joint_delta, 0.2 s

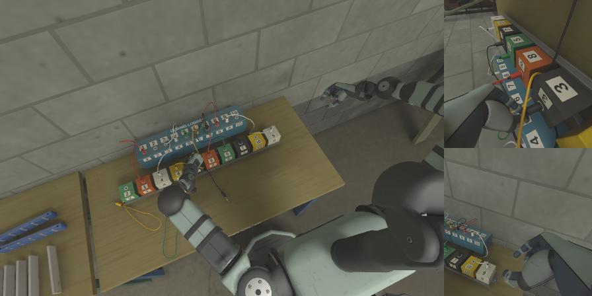R joints 165 26 -26 110 -30 -18 0, 507 -304 1189, 7 57 -82, 99 -13 -1, 16, tips 12 19 104, 13 59 105, 5 36 62, -8 34 56. L joints 102 24 5 82 -36 21 -116, 640 244 911, 73 25 -64, -33 94 -1, 0, tips 12 -34 104, 14 -44 105, 6 -37 55, -9 -35 49. Torso joints 820. Base. Camera 124 234 1915, 45 -13 -89, -39 -92 -6

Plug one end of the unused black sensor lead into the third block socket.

R498500501499500501500500t500500500i500500500m500500499r500500500 L502499500503501500501517t501517500i499483500m500501506r500501506 B500500500
